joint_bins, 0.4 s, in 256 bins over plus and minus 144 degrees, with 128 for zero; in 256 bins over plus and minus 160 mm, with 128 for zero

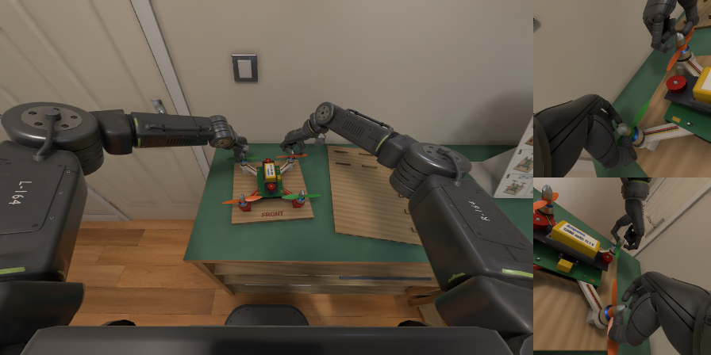R joints 79 24 -86 53 111 -57 -51, 649 -96 93, 0 0 -100, 34 94 0, 12, tips 14 22 90, 15 57 92, 6 36 62, -8 33 54, -18 32 49. L joints 98 27 -119 83 68 -39 56, 633 96 90, -1 0 -100, -96 29 1, 12, tips 15 -22 91, 14 -57 92, 6 -36 57, -8 -33 51, -18 -33 45. Torso joints 760. Base. Head 0 50. Camera 133 0 565, 64 0 -77, 0 -100 0

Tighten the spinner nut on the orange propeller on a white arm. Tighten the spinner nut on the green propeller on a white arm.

128 128 128 128 128 128 128 39 128 128 128 128 128 128 127 128 129 128 128 128 128 128 128 127 118 128 121 130 104 161 38 128 128 128 128 128 128 128 128 131 128 128 130 129 128 131 127 128 128 128 128 128
